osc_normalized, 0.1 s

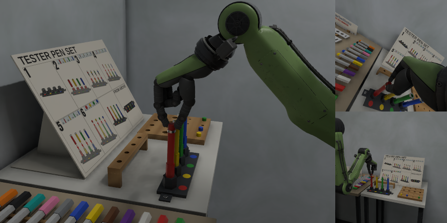R 445 -164 1004, 4 0 -100, 100 -4 4, 2, tips 15 34 124, 16 58 125, 7 44 65, -10 43 57. Camera 269 366 1208, 31 -90 -31, -94 -34 3

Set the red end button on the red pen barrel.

[0.000, 0.000, 0.000, 0.000, 0.000, 0.000, 1.00, 0.000, 0.000, 0.000, 0.000, 0.000, 0.000, 0.000, 0.000, 0.000, 0.000, 0.000, 0.000]
